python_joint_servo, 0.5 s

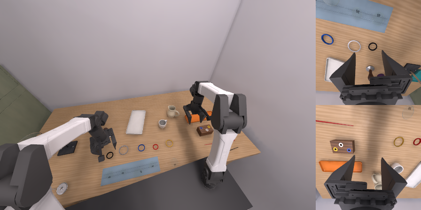R joints -15 23 87 76 90 -7, 356 -384 939, -9 3 -100, 14 99 1, 75. L joints 19 19 101 59 92 32, 350 179 891, 2 2 -100, -22 98 2, 75. Camera 32 -24 1510, 68 -21 -70, -29 -96 0
right.servo_j([-0.259, 0.398, 1.511, 1.325, 1.569, -0.124])
right.gripper.move(0.075)
left.servo_j([0.336, 0.338, 1.766, 1.029, 1.599, 0.559])
left.gripper.move(0.075)

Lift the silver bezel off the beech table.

right.servo_j([0.011, 0.406, 1.542, 1.351, 1.458, 0.238])
left.servo_j([0.440, 0.605, 1.647, 0.878, 1.602, 0.827])
